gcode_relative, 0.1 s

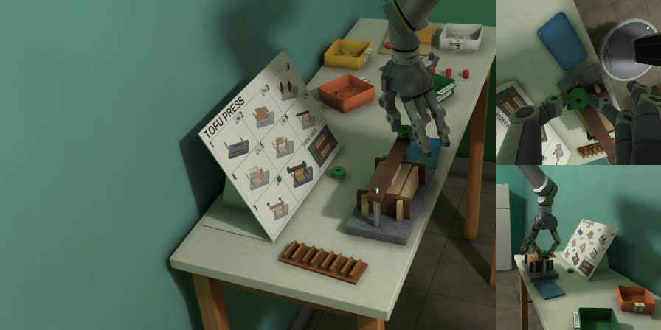R 516 -114 144, 0 0 -100, -92 40 0, 30, tips 0 -28 176, 30 94 177, 0 25 178, -30 97 176. Base. Camera -20 1197 1015, 51 -66 -55, -83 -54 -12

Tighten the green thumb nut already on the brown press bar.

G91 G1 X0.1 Y0.0 Z-0.8 A0.0 B0.1 C0.3 S15.1
M100 (thumb) 0.0 -7.0 2.0
M100 (middle) 0.0 10.0 4.0
